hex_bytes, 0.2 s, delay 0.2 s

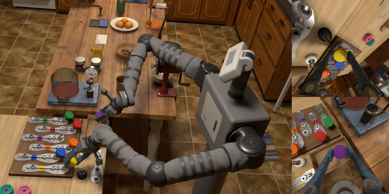R -134 1295 1346, -54 78 30, 35 -12 93, 46. L -236 1318 1043, -58 82 0, -72 -51 -48, 46. Camera 1346, 6 65 76, 100 -9 0

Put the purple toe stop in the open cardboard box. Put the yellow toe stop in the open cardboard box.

7BD7EF8507F98127FFB33800800800800800800B33
